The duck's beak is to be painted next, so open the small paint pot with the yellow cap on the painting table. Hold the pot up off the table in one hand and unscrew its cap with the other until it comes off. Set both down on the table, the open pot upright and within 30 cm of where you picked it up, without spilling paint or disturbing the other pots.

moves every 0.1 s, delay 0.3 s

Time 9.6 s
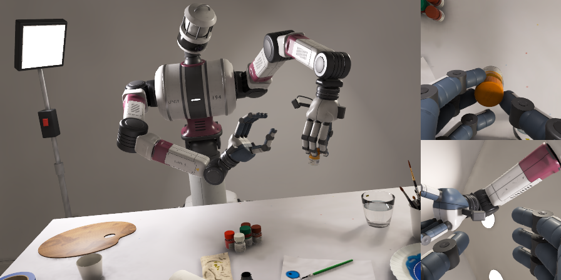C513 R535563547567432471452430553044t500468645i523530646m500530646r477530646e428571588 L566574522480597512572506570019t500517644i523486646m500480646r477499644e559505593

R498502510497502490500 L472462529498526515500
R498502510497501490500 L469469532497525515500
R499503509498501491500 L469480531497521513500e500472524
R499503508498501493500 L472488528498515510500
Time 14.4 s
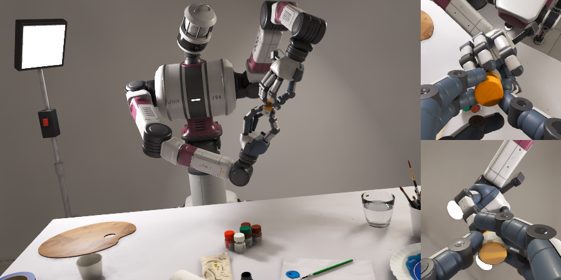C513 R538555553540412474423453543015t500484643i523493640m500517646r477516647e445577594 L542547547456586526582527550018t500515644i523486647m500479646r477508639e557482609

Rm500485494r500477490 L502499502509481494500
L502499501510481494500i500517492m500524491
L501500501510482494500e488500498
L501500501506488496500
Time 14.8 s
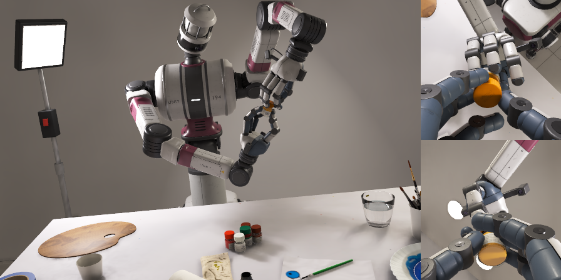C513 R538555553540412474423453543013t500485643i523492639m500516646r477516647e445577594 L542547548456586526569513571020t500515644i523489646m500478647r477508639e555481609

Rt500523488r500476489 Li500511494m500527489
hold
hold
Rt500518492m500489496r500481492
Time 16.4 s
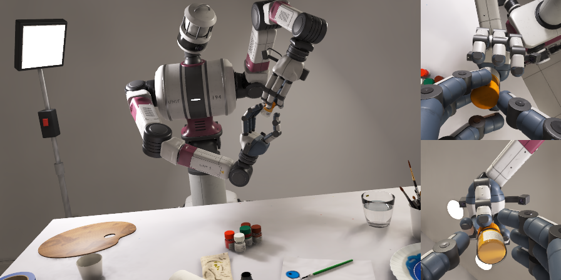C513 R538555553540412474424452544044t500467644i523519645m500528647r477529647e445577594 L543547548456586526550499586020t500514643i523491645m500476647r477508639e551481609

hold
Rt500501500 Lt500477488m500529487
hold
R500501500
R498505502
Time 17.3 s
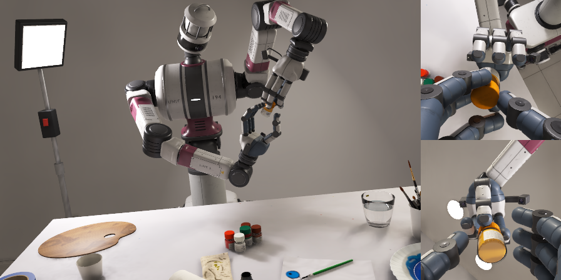C513 R537556553540412474424452544044t500468645i523530646m500530646r477530647e445577594 L543547548456586526551499586020t500514643i523491645m500476647r477508639e551481609

R498501500502500501500t500505500i500496500m500496500r500495500
R497501499504501503500t500503499i500499500m500499500r500498499
R499497498504501504500t500509498i500496500m500496500r500495499 Li500511496m500530487
R502493497504501504500t500505500i500495500m500496500r500495500
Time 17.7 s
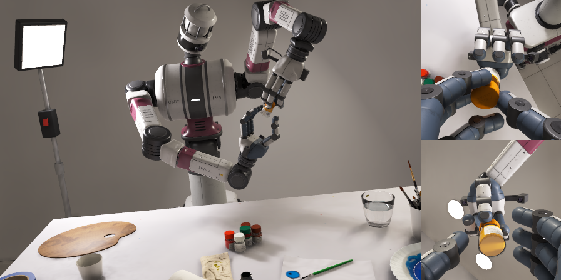C513 R537558554540412473424452544044t500468645i523530646m500530646r477530647e443579594 L543547548456586526551499586020t500514643i523491645m500476647r477508639e551481609

R503492497m500496500
R502494498t500503501i500496500m500496500r500496500
R501497499t500504500i500496500m500496500r500495500
Rt500505500i500496500m500496500r500495500
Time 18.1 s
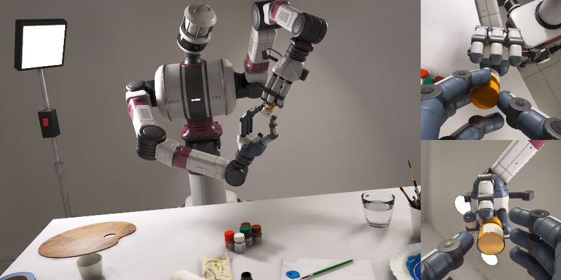C513 R536556553544416468427446542034t500474644i523526646m500526646r477525646e439578592 L543547548456586526551499586020t500514643i523491646m500476647r477508639e551481609

Rt500502500i500496500m500496500r500495500
Rt500499500i500496500m500496500r500495500
Ri500496500m500496500r500495500
Ri500496500m500501500r500495500
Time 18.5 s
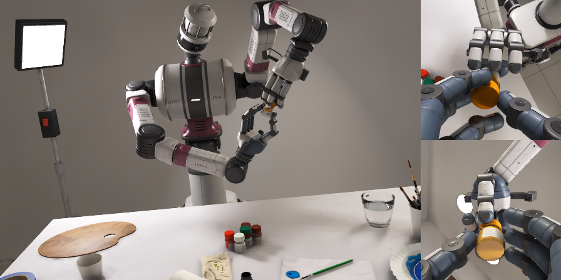C513 R537555552544416468427445542026t500477645i523521646m500521646r477520647e439577592 L543547548456586526551499586020t500514643i523491646m500476647r477508639e551481609

Ri500496500m500501500r500495500 Lt500478489i500511495m500530486
Ri500496500r500495500
Ri500496500r500495500
Ri500496500r500500499
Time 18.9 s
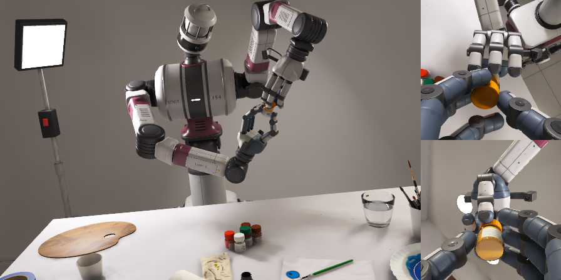C513 R537555552544416468427445542025t500476645i523516646m500519647r477514647e439577592 L543547548456586526551499586020t500514643i523491646m500476647r477508639e551481609

Ri500496500
Ri500495500r500501499
Ri500495500
Ri500495500
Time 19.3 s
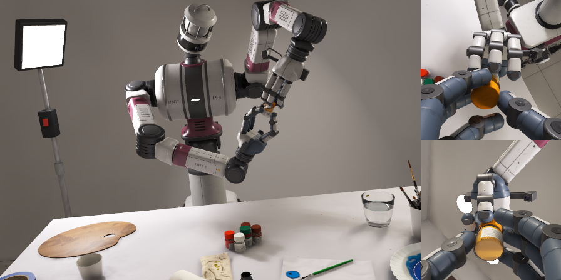C513 R537555552544416468427445542026t500476645i523512646m500520647r477512647e439577592 L543547548456586526551499586020t500514644i523491646m500476646r477508639e551481609

Rt500504499i500499500m500498500r500498500
Rt500509498i500499499m500496499r500496499
Rt500508498
Rt500507498i500499499
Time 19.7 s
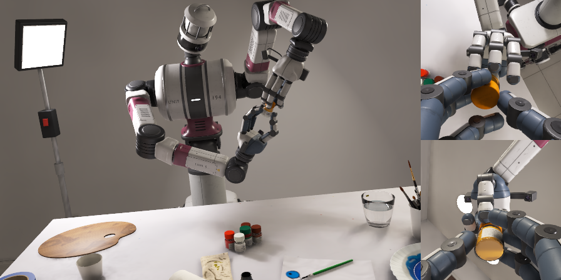C513 R537555552544416468427445542026t500476645i523506647m500520647r477513646e439577592 L543547548456586526551499586020t500514644i523491646m500476646r477508639e551481609

Rt500507497i500499499m500495498r500495498
Rt500509497i500498499m500494498r500494498 Lt500482492i500509496m500524490
Rr500494497 Lt500493497i500503499m500510497
Rt500510497i500497499m500493498r500492497 Lt500501500i500499500m500499500r500499500
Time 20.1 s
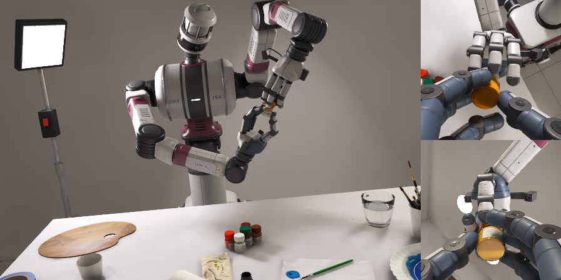C513 R537555552544416468427445542023t500479645i523505645m500519647r477513647e439577592 L543547548456586526551499586020t500514644i523491646m500476646r477508639e551481609

Lt500502500i500498500m500498500r500498500
Rt500511497m500492498 Lt500502500i500497500m500497500r500496501
Lt500503500i500496500m500497500r500495501
Rt500511496 Lt500512500i500484500m500490500r500481504
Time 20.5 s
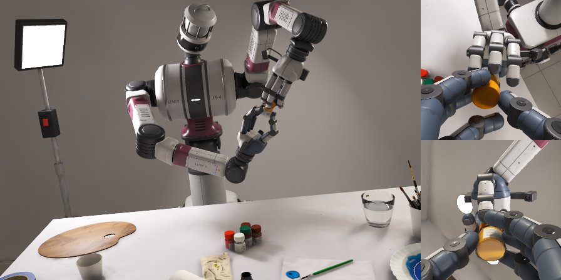C513 R537555552544416468427445542022t500479644i523503645m500519646r477512646e439577592 L542547548456586526551499586023t500516644i523490646m500475647r477508639e551481609

Rr500492497 Lt500510500i500482500m500492500r500479505
Rm500491497 Li500482500m500495500r500477506
Rt500511496i500499499 Li500495501m500501500r500483504
Rr500491497 Li500501500m500504500r500489502
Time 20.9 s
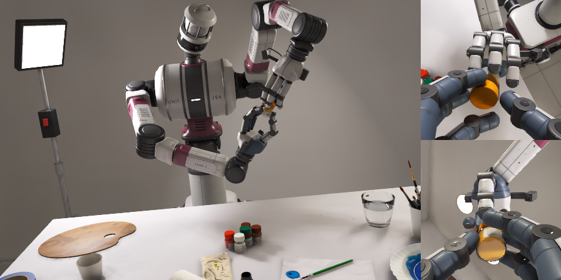C513 R537555552544416468428445542021t500480644i523502644m500519647r477512646e439577592 L543547548456586526551499586033t500520644i523484646m500470647r477500640e551481609

Rt500512496 Lt500501501i500504500m500506500r500494501
Rm500490497 Lm500507500
Ri500499500 Lr500498500
Rt500513495r500490496
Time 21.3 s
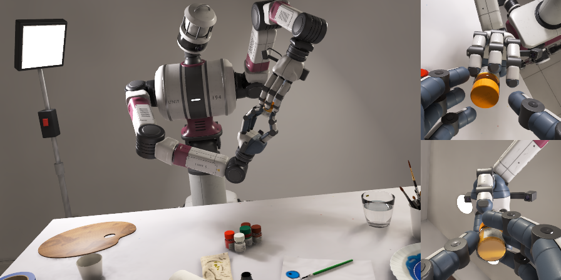C513 R537555552544416468427445542021t500480644i523501643m500519647r477512646e439577592 L543547548456586526551499586043t500527644i523471647m500466647r477477646e551481609

L500500499498505501500
L499500498496510503500
L499500497492518506500
L498501497489526509500
